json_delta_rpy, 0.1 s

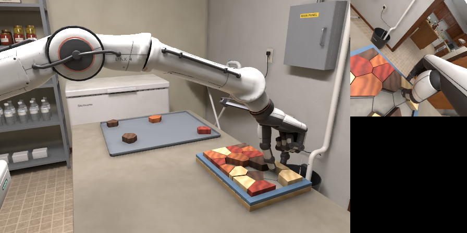R 940 -41 893, 4 -16 -99, 99 13 2, 15, tips 20 41 177, 22 90 178, 9 63 92, -14 59 83, -31 58 74. Base. Camera 390 -571 1283, 35 88 -32, 93 -37 -2

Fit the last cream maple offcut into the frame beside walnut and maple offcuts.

{"arm": {"grip": 0.14, "thumb": {"thumb_x": 0.0, "thumb_y": -1.2, "thumb_z": -1.0}}}
